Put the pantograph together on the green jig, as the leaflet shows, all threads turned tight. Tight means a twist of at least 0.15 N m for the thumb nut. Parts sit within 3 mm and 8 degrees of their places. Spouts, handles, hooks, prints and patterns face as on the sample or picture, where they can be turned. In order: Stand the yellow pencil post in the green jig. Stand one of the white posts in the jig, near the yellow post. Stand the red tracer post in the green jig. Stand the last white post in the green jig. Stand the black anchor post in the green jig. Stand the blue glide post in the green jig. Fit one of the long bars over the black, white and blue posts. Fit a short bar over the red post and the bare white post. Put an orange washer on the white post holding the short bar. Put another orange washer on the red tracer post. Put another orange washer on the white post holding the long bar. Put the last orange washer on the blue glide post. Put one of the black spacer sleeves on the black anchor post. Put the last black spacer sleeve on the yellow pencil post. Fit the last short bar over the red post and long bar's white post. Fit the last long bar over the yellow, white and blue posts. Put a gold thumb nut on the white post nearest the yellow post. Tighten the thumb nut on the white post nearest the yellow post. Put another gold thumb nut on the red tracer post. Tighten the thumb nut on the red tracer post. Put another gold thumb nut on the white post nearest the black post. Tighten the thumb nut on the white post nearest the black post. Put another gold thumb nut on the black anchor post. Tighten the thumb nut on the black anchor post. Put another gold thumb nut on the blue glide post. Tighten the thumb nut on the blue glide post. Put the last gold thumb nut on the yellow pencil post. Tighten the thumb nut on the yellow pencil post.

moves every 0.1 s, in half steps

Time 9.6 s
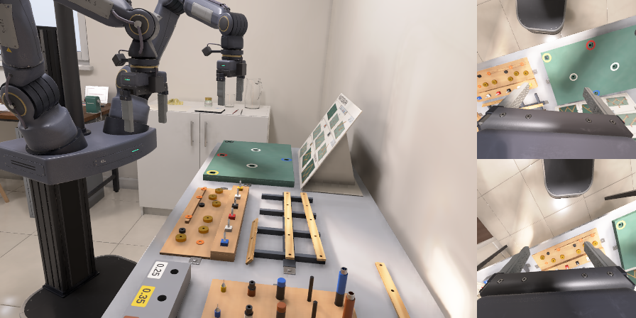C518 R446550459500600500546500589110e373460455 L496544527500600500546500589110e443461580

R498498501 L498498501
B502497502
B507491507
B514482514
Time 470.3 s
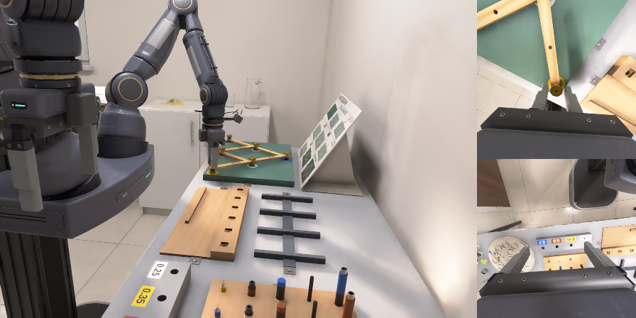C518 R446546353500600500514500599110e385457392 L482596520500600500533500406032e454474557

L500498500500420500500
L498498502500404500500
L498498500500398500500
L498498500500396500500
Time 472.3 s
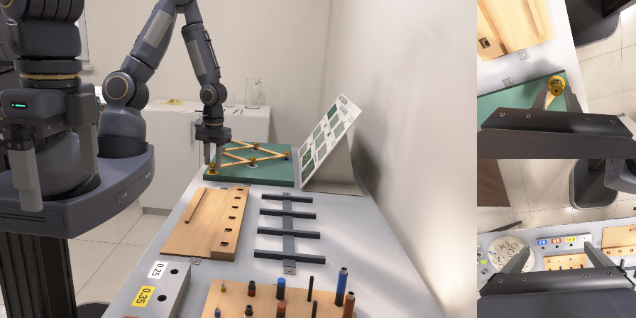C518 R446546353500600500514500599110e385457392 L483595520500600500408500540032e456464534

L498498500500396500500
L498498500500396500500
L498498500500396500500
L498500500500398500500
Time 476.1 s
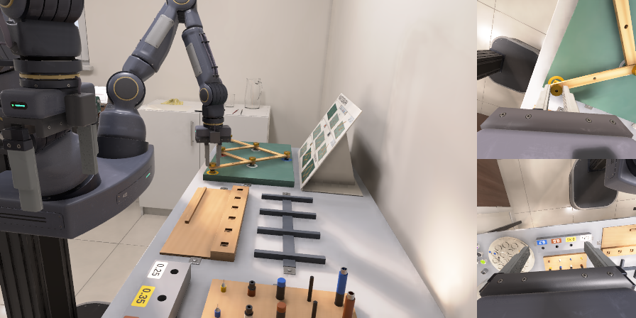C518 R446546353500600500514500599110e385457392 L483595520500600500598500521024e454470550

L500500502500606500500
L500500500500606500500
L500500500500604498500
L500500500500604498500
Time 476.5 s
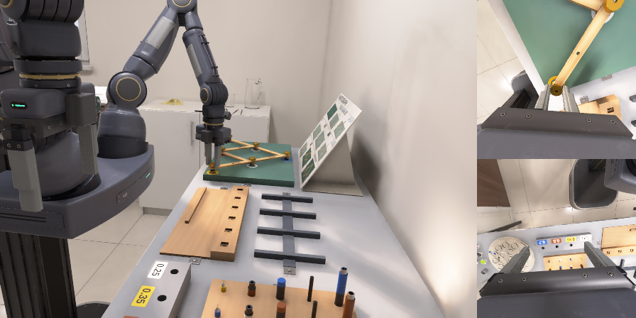C518 R446546353500600500514500599110e385457392 L483595520500600500584500445024e454472554

L500500500500602498500
L500500500500590500500e497512522
L500500500500568500510
L498500502498536498507
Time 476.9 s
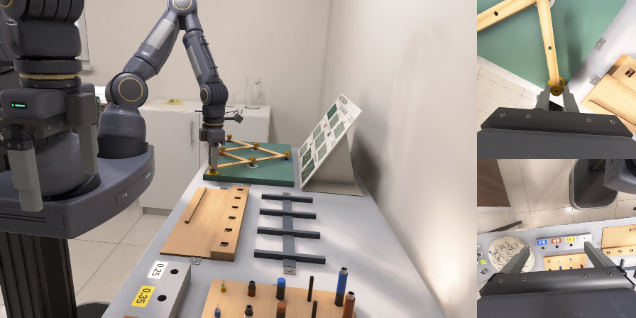C518 R446546353500600500514500599110e385457392 L483595520500600500529500404024e454474557

L498500500498512498500
hold
hold
hold
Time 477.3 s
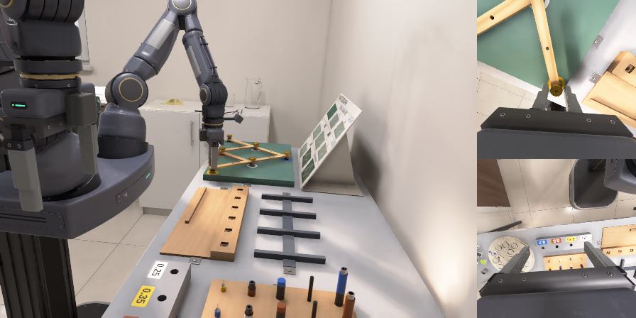C518 R446546353500600500514500599110e385457392 L483595520500600500528499404031e453474558

L498498502500496500500
L498498502500474500500
L500498500500446500500
L500498500500420500500
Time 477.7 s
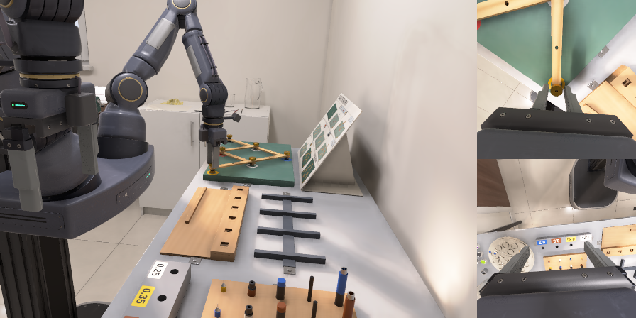C518 R446546353500600500514500599110e385457392 L483595520500600500546499411031e453474557

L498500500500404500500
L498500500500396500500
L498498500500394500500
L498498500500394500500
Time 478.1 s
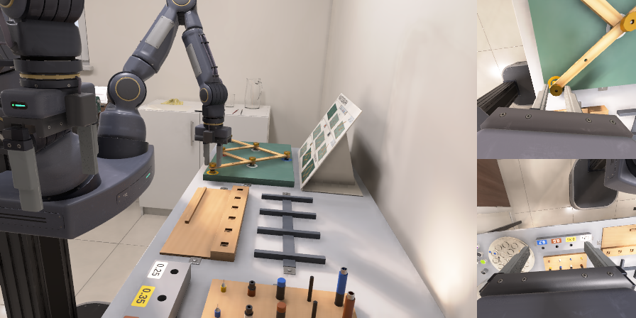C518 R446546353500600500514500599110e385457392 L483595520500600500597500476031e454471552

L498500500500396500500
L498500502500394500500
L498498500500398500500
L498498500500396500500e502494488
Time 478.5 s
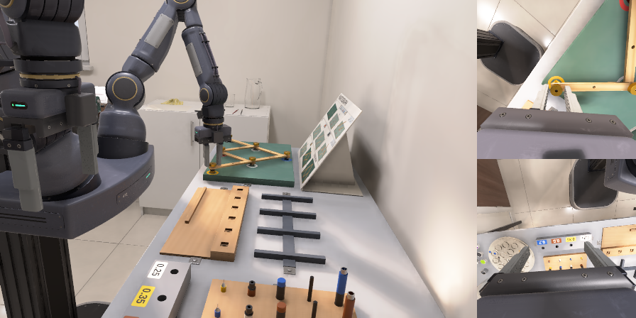C518 R446546353500600500514500599110e385457392 L483595520500600500590500544031e454469547

L498500500498394500500
L498500502498394500500
L498498500500394500500
L500498500500398500500
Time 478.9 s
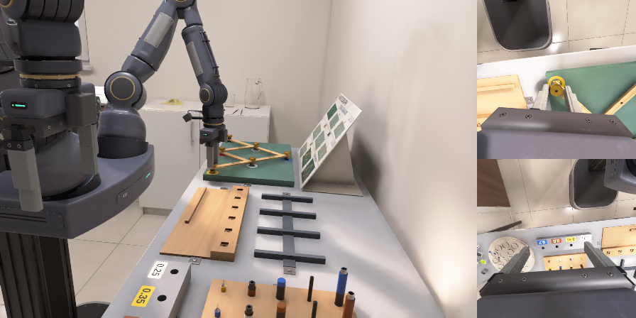C518 R446546353500600500514500599110e385457392 L483595520500600500521500598031e455467544

L500500500500394500500
L498500500500396500500
L498500500500396500500
L498498502498398500500
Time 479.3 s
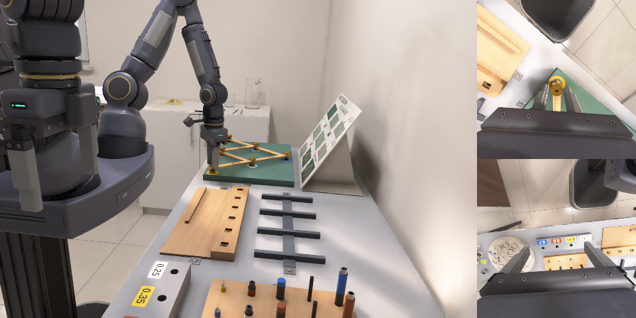C518 R446546353500600500514500599110e385457392 L483595520500600500446500584031e455466538

L498498502498396500500
L498500500500394500500
L498500500500394500500
L498498500500394500500
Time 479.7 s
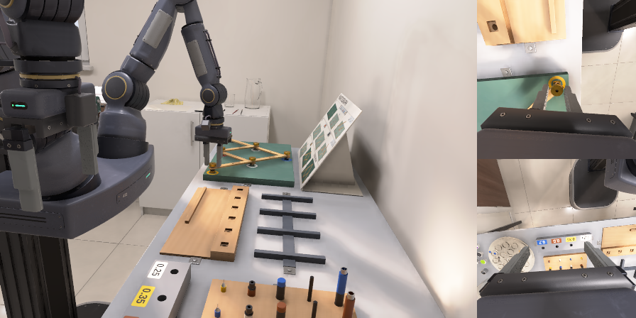C518 R446546353500600500514500599110e385457392 L483595520500600500404500529031e456464532

L498498500500396500500
L498500500500396500500e503496476
L498500502500398500500
L498500502500414500500
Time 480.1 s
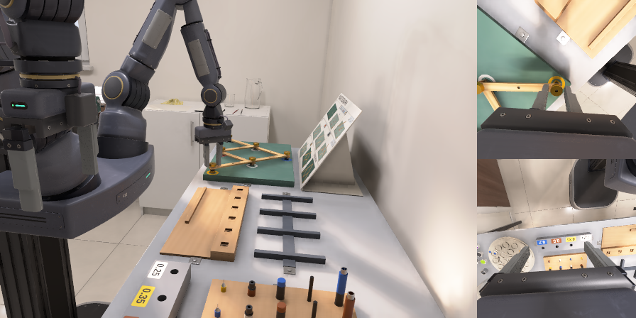C518 R446546353500600500514500599110e385457392 L483595520500600500416500445031e456463526

L500498500500434500500
L498498500500464500500
hold
L498500502
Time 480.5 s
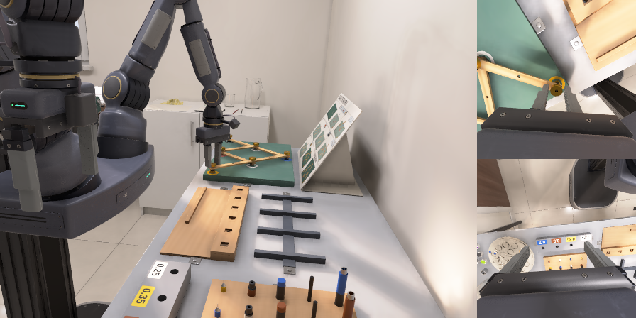C518 R446546353500600500514500599110e385457392 L483595520500600500431500428031e457463523

L498500502500502500469
hold
hold
hold
hold
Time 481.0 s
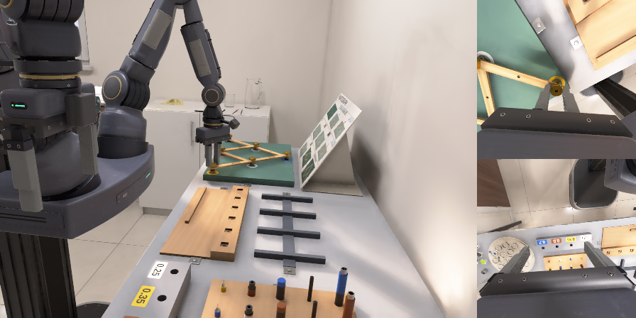C518 R446546353500600500514500599110e385457392 L483595520500600500430500428024e457463523

hold
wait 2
L500498500500526500500
L500498500500556500500
L498498500500580498500
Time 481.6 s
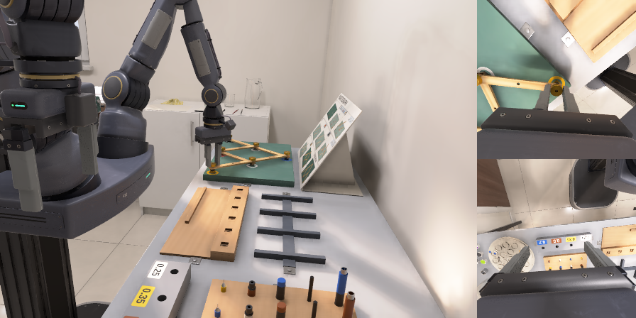C518 R446546353500600500514500599110e385457392 L483595520500600500413500450024e457463524

L498498500498596498500
L498498500498604500500
L500498500500606500500
L498500500500606500500
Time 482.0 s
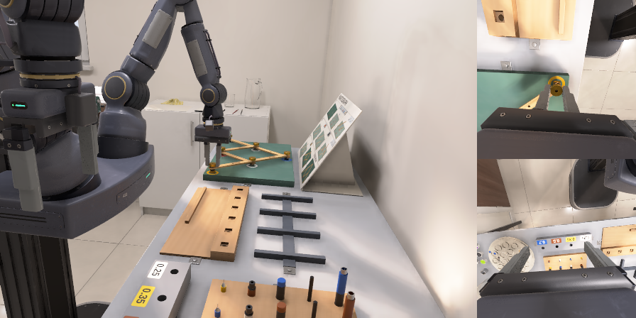C518 R446546353500600500514500599110e385457392 L483595520500600500403500526024e456464531

L498500500500606500500e497508536
L498498502500606500500
L498498502500604500500
L500500500500606500500
